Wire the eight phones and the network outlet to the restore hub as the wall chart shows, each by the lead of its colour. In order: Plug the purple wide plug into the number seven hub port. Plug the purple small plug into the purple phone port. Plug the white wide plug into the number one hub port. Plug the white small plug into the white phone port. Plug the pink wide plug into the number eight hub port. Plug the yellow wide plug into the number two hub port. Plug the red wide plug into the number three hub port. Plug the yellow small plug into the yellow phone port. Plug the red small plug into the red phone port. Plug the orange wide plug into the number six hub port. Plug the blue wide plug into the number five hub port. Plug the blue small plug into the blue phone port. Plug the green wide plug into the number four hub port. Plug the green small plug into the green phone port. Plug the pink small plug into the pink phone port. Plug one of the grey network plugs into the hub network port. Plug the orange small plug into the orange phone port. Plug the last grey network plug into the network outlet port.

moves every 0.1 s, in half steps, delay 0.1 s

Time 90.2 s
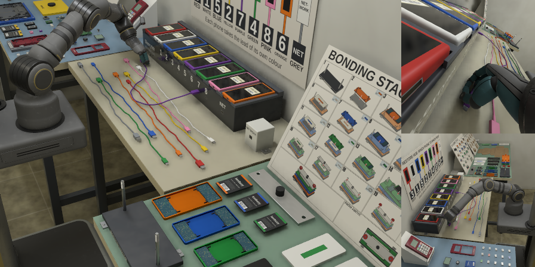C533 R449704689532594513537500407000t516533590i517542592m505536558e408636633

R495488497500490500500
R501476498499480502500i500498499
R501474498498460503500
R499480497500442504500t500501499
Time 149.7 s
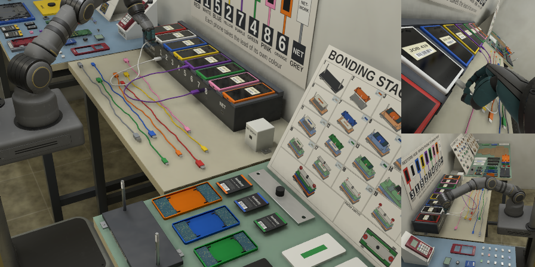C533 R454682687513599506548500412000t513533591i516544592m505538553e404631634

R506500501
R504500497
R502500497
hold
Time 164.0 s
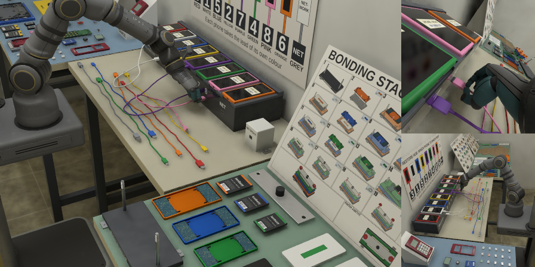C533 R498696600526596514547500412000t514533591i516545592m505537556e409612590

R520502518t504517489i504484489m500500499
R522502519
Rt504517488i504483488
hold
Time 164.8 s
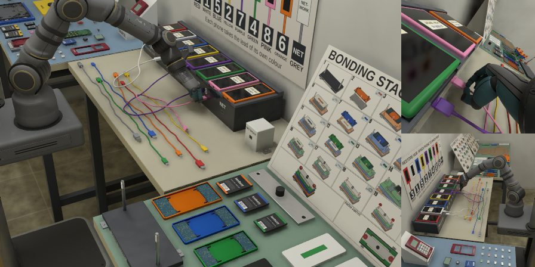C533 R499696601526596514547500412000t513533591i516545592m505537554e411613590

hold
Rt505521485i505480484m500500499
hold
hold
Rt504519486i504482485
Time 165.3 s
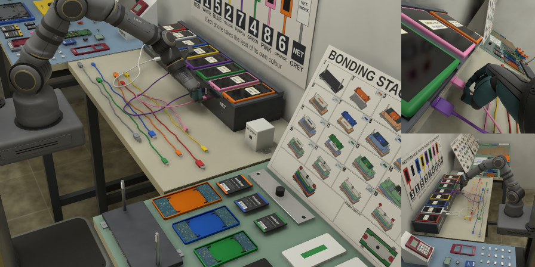C533 R499696601526596514548500412000t513533591i516545592m505537553e410612590

R503500504t503509493i502492493m500499504
Rt501495499i499505499m500498507
Rt501490501i499510500m500500506
Rt501488501i499512500m500500503
R502500501t501490501i499510501m500500502
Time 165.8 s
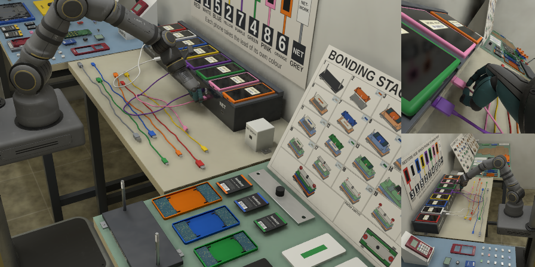C533 R500696601526595514548500412003t514528590i515551591m506536559e410612590

Rt500496500i499504500m500500503
Rt500501500i500499500
hold
hold
R493490496
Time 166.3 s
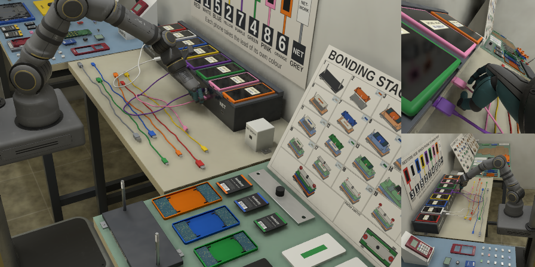C533 R500696601526595514548500412011t515522591i514556591m505536562e410612590

R484476491
R462464486499496502500
R433464481499488502500
R405472481499478502500
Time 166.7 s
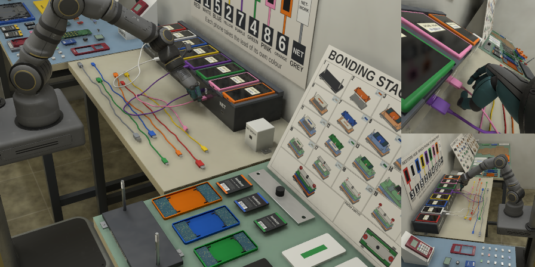C533 R497693600526595514548500412010t515523591i515556591m505536562e407610589

R384486490501468503500
R380498511500456504500
R386506537499444506500
R400510565497434505500
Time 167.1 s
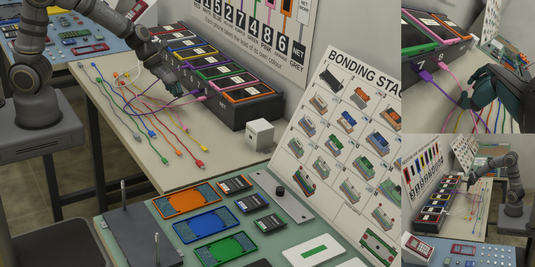C533 R479689599522596518562500422010t515523591i515556591m505536562e387603590

R416512589497428505500
R428514604497424505500
R438516612499424506500
R441516614499422506500
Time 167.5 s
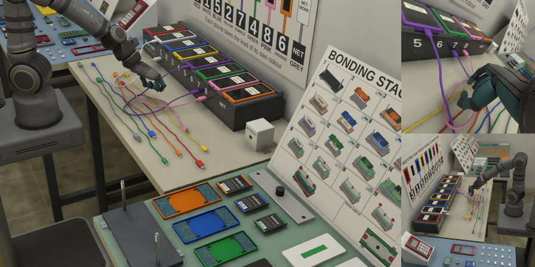C533 R463691611511597523588501452010t515523591i515556591m505536562e372601592

R443516615497422505500
R444516617496422503500
R441518618496424503500
R439516617496428503500
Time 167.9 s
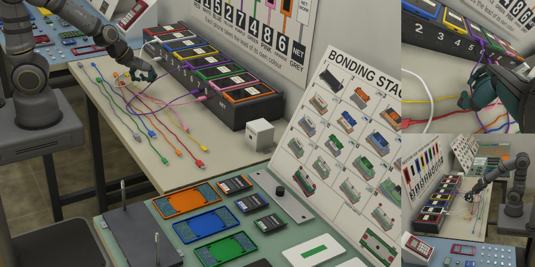C533 R452694631498597523600503496010t515523591i515556591m505536562e370601590

R439514615496432503500
R441510602496442503500
R450508582499458502500
R462504557499474502500
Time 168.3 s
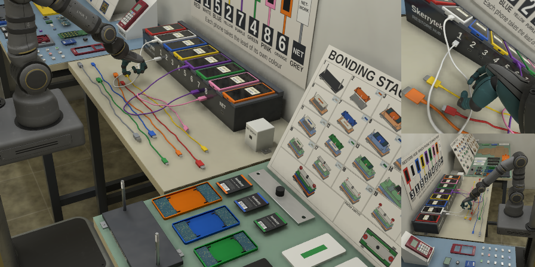C533 R441696650489598518594505535010t515523591i515556591m505536562e376601590

R478502531
R490500515
hold
hold
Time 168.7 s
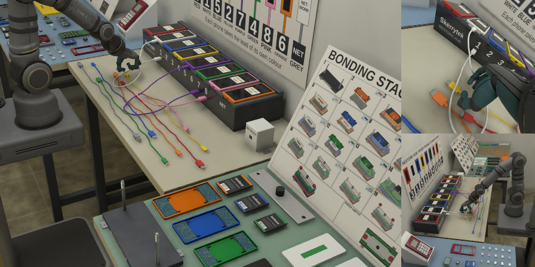C533 R436697657486598516589505546010t515523591i515556591m505536562e377602592

hold
R491508520500502500500t499497500i499503500
R480516544500506500500
R472526562500510500500
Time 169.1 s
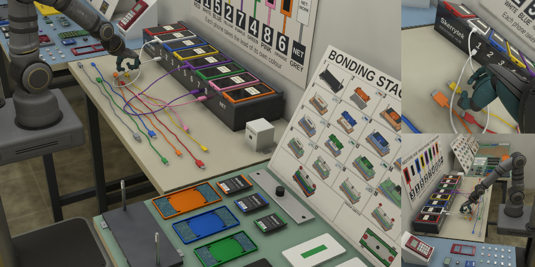C533 R436697658486598516589505545011t514523591i514556591m505536562e377602592

R472528562502510501500t500499500
R484528541503508499500
R494524515
R506516490i500499500
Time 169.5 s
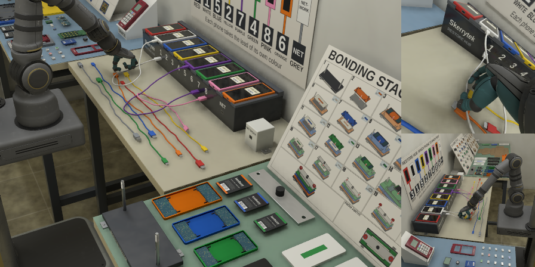C533 R431702667487598516591505541015t514520591i514559591m505536562e382603598

R510508474
R515504465
R515504460
R518504460
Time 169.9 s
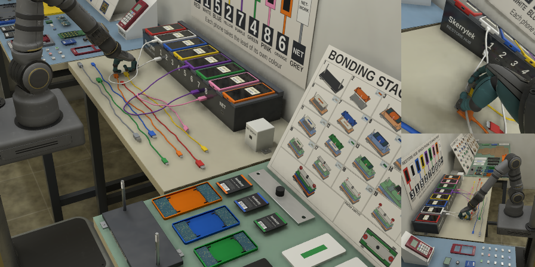C533 R432703665488598518591504540015t515520591i514559591m505536562e382603598

R518504460
R515506465t498501500i500498501
R512508470
R506510476t497500500
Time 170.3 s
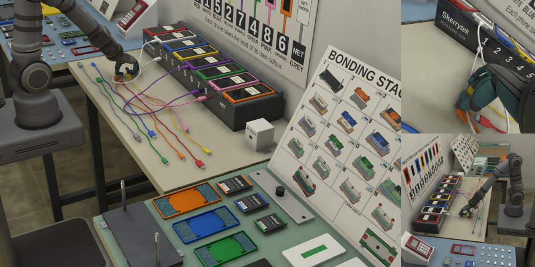C533 R435703660488598518591504540015t516521590i515560591m505536562e381602596

R505510478i499497500
Rt495500500
Ri498496500
Ri498498500
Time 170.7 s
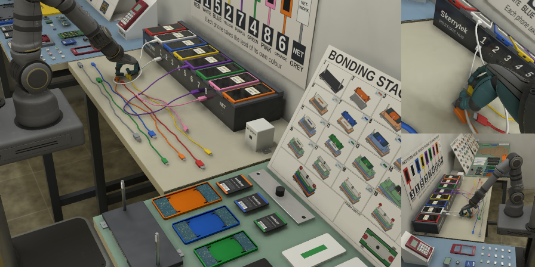C533 R435703659488598518591504541014t517521590i515560591m505536562e381602596

Rt496503500i499496499m500500499
Rt497506499i500493498m500500497
R505508482t498510497i501489496
R504494484t498516494i502483493m500500497
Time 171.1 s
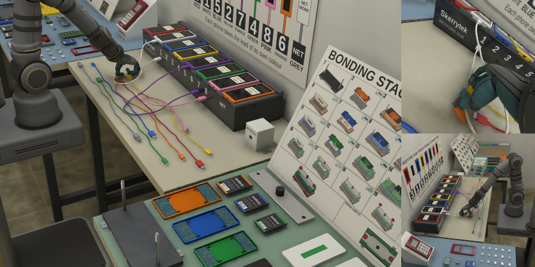C533 R435704659487598518591504540013t518522589i515560590m506536561e381602596

R507478488t498520492i504482491m500500497
R510464494t497516496i502489496
R509454496t497510498i501492498m500500497
R504464497t498506498i501495500
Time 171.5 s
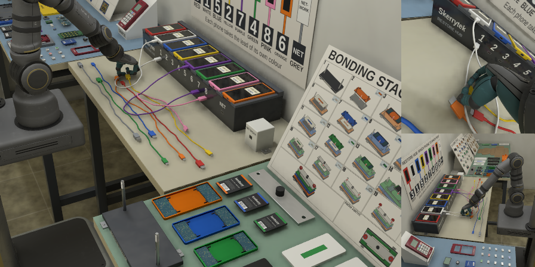C533 R435702657487598517592506540002t518529588i515551588m506536558e379602594

R503478499t498502499i500498500m500500497
R503490499t498500500i500500501
Ri500499500m500501498
Rm500501500
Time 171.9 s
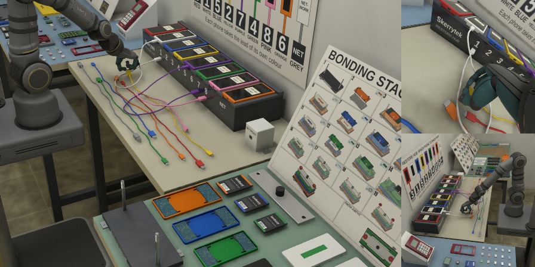C533 R435697657487598517591505540001t515530590i515551591m506536554e377602591

Rt500501500m500500502
Ri500499500m500500503
Rt500497501i500501501m500499506
Rt499493501i499506501m500500505
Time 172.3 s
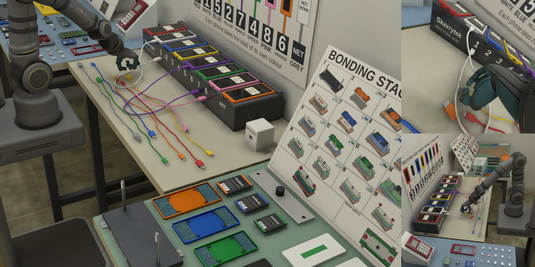C533 R436697657487598517591505540001t515530590i515550591m506537556e377602591

Rm500500505
Rt500495500
R501500498i500501500
R504492484
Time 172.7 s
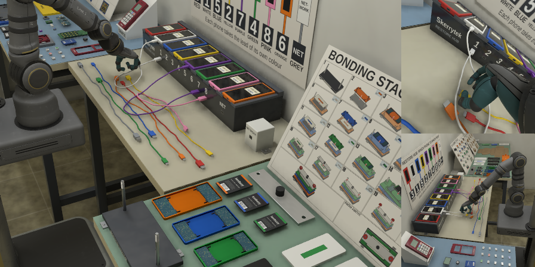C533 R436697657487598517591505540010t514524590i514556592m506537562e377602591

R507484467
R507478458
R507480458
R506486469
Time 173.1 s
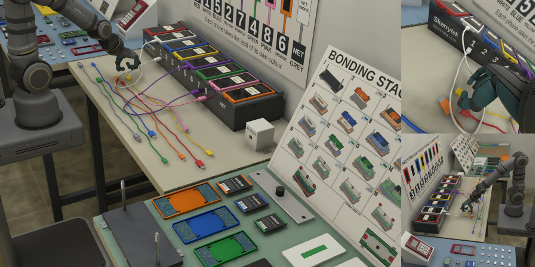C533 R436695653487598517592505540011t515523590i515556592m506537562e374601588

R504492480
hold
hold
hold
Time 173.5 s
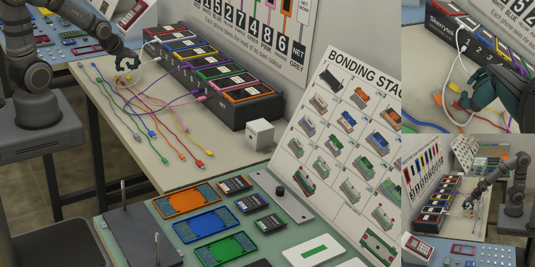C533 R437693649487598517591505540011t515523590i515556592m506537562e372601585

R506522501t500501500i500498500
R510544503500498500500t500502499i500497499
R512558502t500508497i501493497m500500498
R510554503t500502499i500498499m499500500
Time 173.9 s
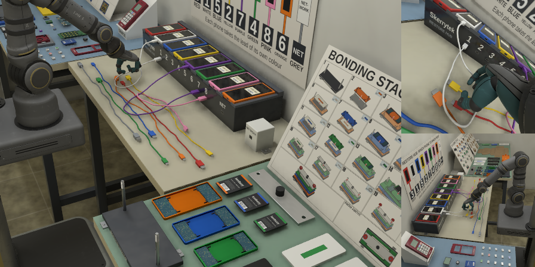C533 R438698649487598517591505541007t515525589i515553591m506537562e376601589

R507540499t501505498i501495498m500500499
R504526497t500497502i499503502m500500502
R501516498m500500501
hold
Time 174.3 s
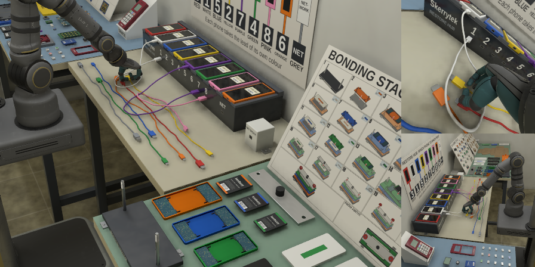C533 R439704649487598517591505541004t515528589i515551591m505536562e379602592

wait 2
Rt499497502
hold
Rt499496502
R498506499499500502500t499500502i500497500
R500506500495498509500t500503501i501495500
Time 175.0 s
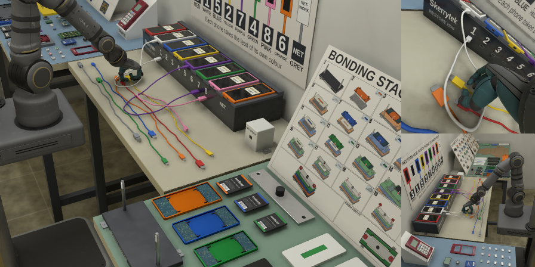C533 R439704650487598517591505541006t515527590i515553592m505536562e380602593

R499504502494496515500i501495500
R499504502495496513500t500503500i501495500
Rt499503500i500495500
hold
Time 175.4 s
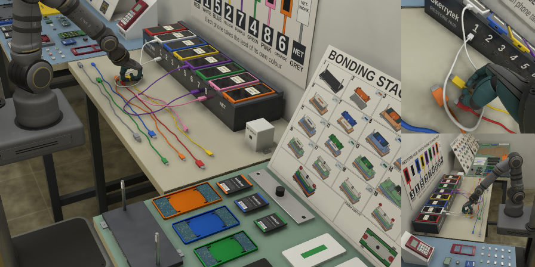C533 R439704650480597514590512542000t515530590i516547591m505536562e381602594

Rt499503500i500496500
Rt500504500i500500501
Rt501506496i501493496m500500499
Rt502514491i503486491m500500497
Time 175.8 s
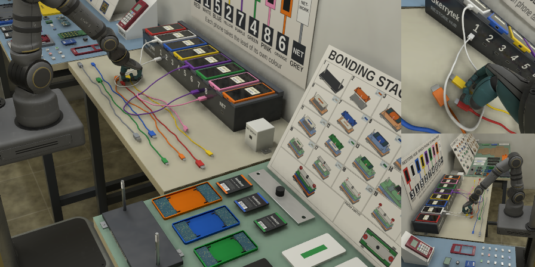C533 R439704650480597514590512542000t515532591i516546592m505536562e381602594

Rt503518487i504482487
Rt502516489i503484489m500500497
Rm500500497
Rt502517488i503484488
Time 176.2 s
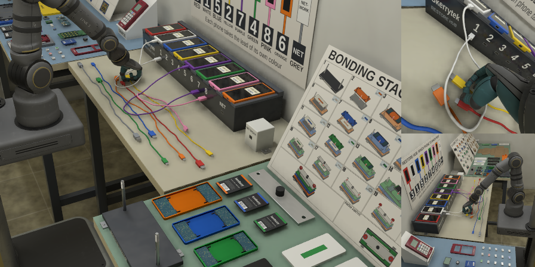C533 R438704650480597514590512542000t515533590i516544591m505536559e381602594

Rt502518488i503483488m500500497
R500498500i504483487
R500490500t503519487i504482487m500500498
R506472494500502500500
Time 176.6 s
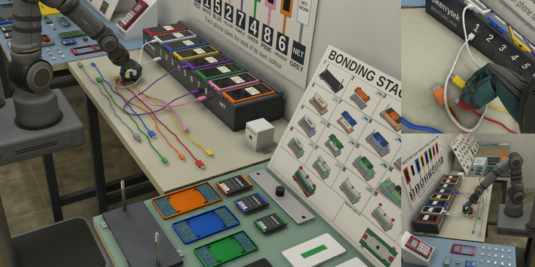C533 R438704650480597514590513542000t515533590i516544591m505537555e381602594

R514456487502508501500t502516489i503484489m500501498
R520458488502526501500t502513492i503488492m500500498
R523468497501546498500t501510494i502490494m500501498
R522480510501560498500
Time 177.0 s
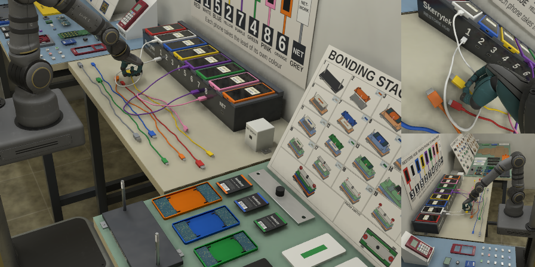C533 R440698648481597516593513535000t515532591i516544592m505537553e378602590

R524486518502566497500
R523490520503570495500t501508496i502492496
R524492523502570492500t500505498i501495498m500500502
R522492522502572492500m500499503
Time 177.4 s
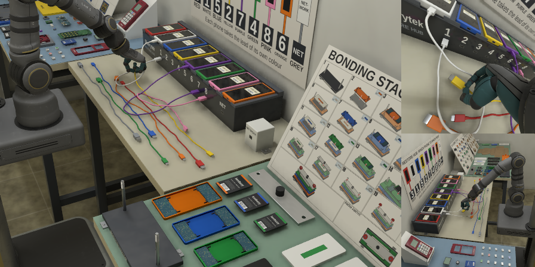C533 R444696651492597522599510492000t515532591i516544592m505538553e379602594

R521492523501572494500m500499504
R521492523500572496500i501495497m500499504
R521494523500570496500t501506497
R521494523500570496500i501494496m500500502
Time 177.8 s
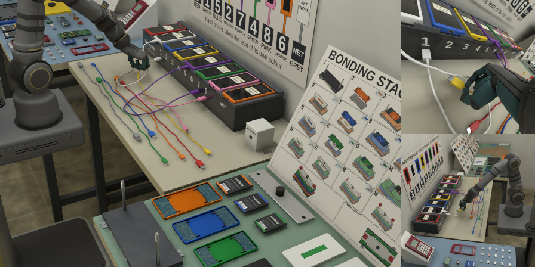C533 R448694655503597523590508457000t514532591i516544593m505536557e383603599

R521496523500568496500t501507496i501493496
R527498526497568496500t501508496i501493495
R532504529497564496500
R536510529497552496500t502509495i501492494
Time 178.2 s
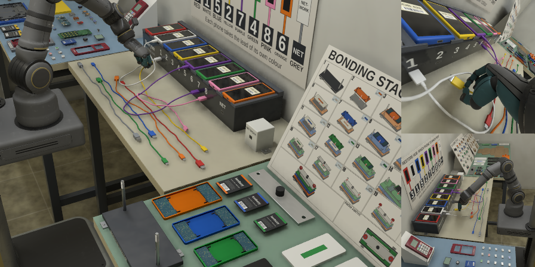C533 R453694660515597518562505422000t514532591i517544592m505537558e392609612

R538516526499534497500
R531514518499518497500t501510494i501491494m500500499
R520510509t501511494i502490494
Ri502490493
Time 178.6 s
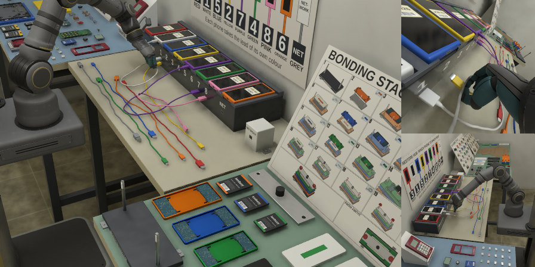C533 R458696664520597515549503413000t514532591i516544592m505537558e397614619

Rm500500498
R501500498502500501500t502511494m500500497
hold
Rm500500498
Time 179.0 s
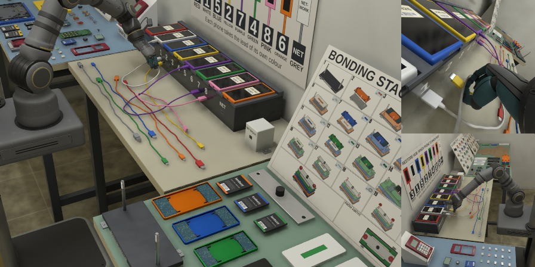C533 R459697664520597515549504413000t514532591i516544592m505537555e398614619

hold
R504502500498500503500
R511506501496500507500m500501499
R514508503495500509500
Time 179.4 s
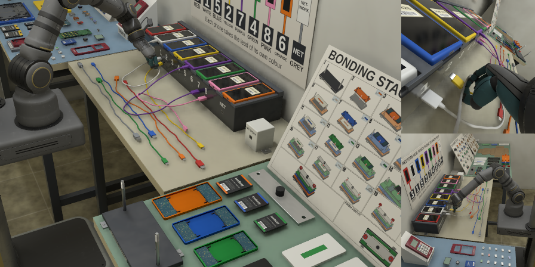C533 R459697664519597515549504413000t514532591i516544592m505537554e398614619

R515506502496500507500
R514502503
R511500504
hold
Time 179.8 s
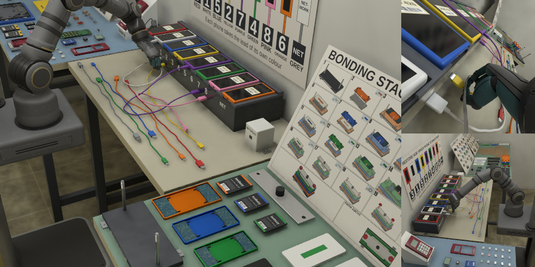C533 R461698664515598513549504413000t514532591i516544592m505538553e400617621

Rt503512493i502489492m500500499
Rt503514491i502487490
Rt503516490i503485489
Rt504518488i504483487
Rt504520485i504481484
R503496502502500501500t505521485i505481484
R503492502503500502500t505521484i505480483
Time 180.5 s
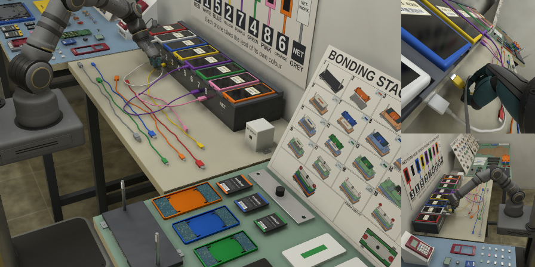C533 R461698665515598513549504413000t513532591i516544592m505538552e401617621

R505490503505498503500
R507488504507498504500
R507488504507498504500
R509488505508498502500
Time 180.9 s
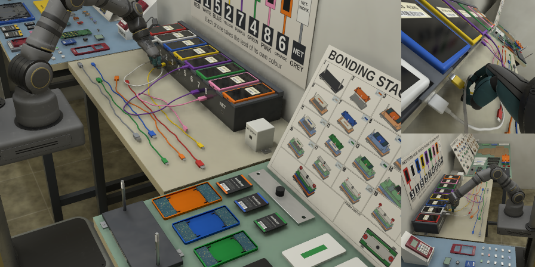C533 R461696665512598516549508413000t513533591i516544593m505538552e401616620

hold
hold
R505496503502500501500
hold
